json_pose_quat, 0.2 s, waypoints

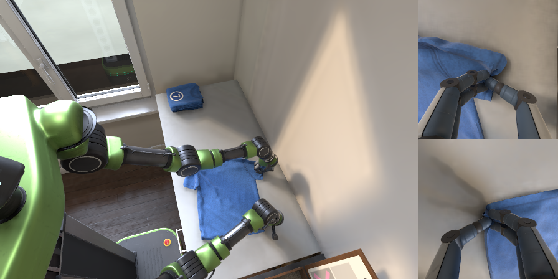R 659 -22 814, -12 2 -99, -98 17 12, 0, tips 0 -3 140, 12 8 144, -12 8 143. L 755 242 815, -8 3 -100, 92 -39 -9, 0, tips 0 3 138, 12 -6 142, -12 -6 142. Base. Camera 342 -212 1925, 15 54 -83, 97 -25 1
{"right": {"position": [0.659, -0.022, 0.814], "rotation": [0.038, 0.643, -0.764, -0.045], "gripper": 0.000, "thumb": [0.000, -0.003, 0.140], "index": [0.012, 0.008, 0.144], "middle": [-0.012, 0.008, 0.143]}, "left": {"position": [0.755, 0.242, 0.815], "rotation": [0.036, -0.832, -0.553, 0.023], "gripper": 0.000, "thumb": [0.000, 0.003, 0.138], "index": [0.012, -0.006, 0.142], "middle": [-0.012, -0.006, 0.142]}, "base": [0.000, 0.000, 0.000]}

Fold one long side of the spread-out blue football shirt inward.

{"right": {"position": [0.656, -0.022, 0.809], "rotation": [0.039, 0.643, -0.763, -0.046], "thumb": [0.000, 0.006, 0.136], "index": [0.012, -0.001, 0.140], "middle": [-0.012, -0.002, 0.140]}, "left": {"position": [0.753, 0.242, 0.812], "rotation": [0.036, -0.832, -0.553, 0.024], "thumb": [0.000, -0.004, 0.136], "index": [0.012, 0.001, 0.140], "middle": [-0.012, 0.001, 0.140]}}
